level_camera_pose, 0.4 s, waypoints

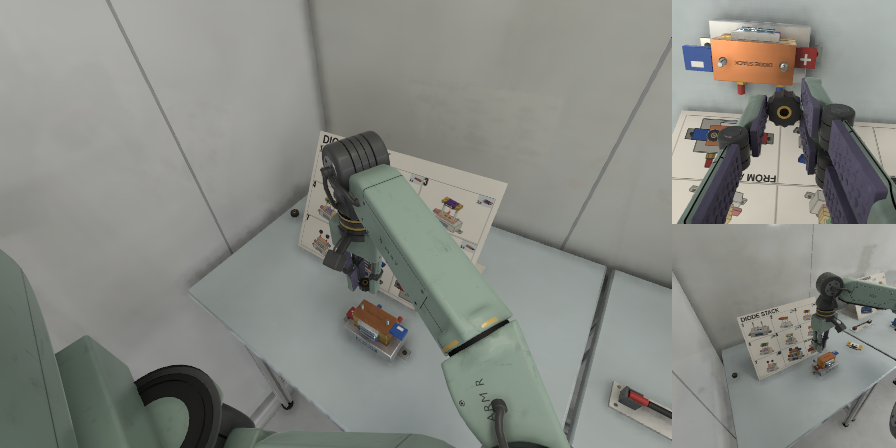R 0 471 358, 0 100 0, -82 0 57, 24. Base. Camera 612, -8 67 73, 99 11 0
R500618339500600500418500557024 B500500500

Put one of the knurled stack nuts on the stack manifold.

R506622331500600500418500557017
